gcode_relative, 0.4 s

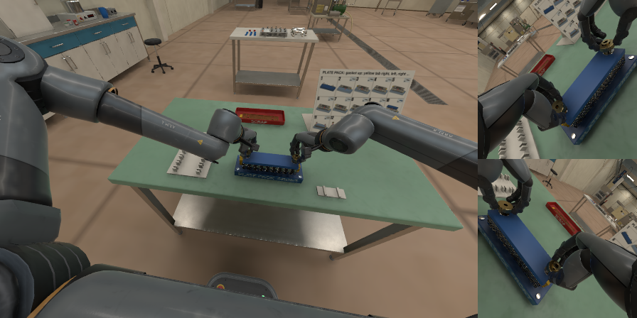R 548 -146 107, 4 2 -100, 94 34 4, 22, tips 17 27 123, 25 67 125, 6 65 124, -14 60 121. L 546 41 101, 2 0 -100, -94 35 -2, 23, tips 17 -28 123, 25 -68 125, 6 -67 125, -14 -62 121. Base. Camera 127 11 542, 65 9 -75, 14 -99 0

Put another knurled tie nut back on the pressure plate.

T1 G91 G1 X-2.1 Y0.5 Z-8.4 A-0.5 B0.3 C0.0 S24.7
T1 M100 (thumb) -3.6 -17.7 4.6
T1 M100 (index) 0.9 16.5 4.4
T1 M100 (middle) 0.0 3.3 0.9
T1 M100 (ring) 0.3 2.1 0.0
T2 G91 G1 X0.0 Y0.0 Z0.0 A0.0 B0.0 C0.0 S25.8
T2 M100 (thumb) -2.4 16.6 4.5
T2 M100 (index) 1.0 -13.7 3.3
T2 M100 (middle) 0.0 -4.3 1.1
T2 M100 (ring) 0.2 -1.7 0.0
